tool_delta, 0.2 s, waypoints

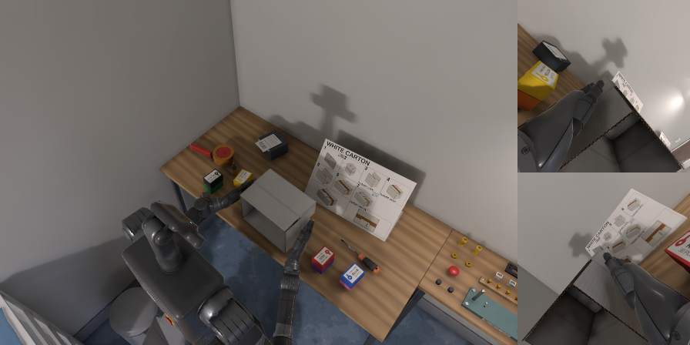R 77 1355 771, -45 -3 89, 89 -11 44, 28, tips 56 104 74, 27 141 100, 4 153 102, -18 145 97, -40 121 88. L -76 1354 919, 91 -4 -42, -42 10 -90, 29, tips 56 -104 74, 27 -144 97, 5 -153 104, -17 -145 97, -40 -123 85. Base. Camera 2273, -3 78 62, 100 3 0

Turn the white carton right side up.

R492489497498506485501t500500500i500503496m501500500r500499501l500503496 L492512500501505517501t500500500i500500500m500498497r500501501l500500500 B500500500
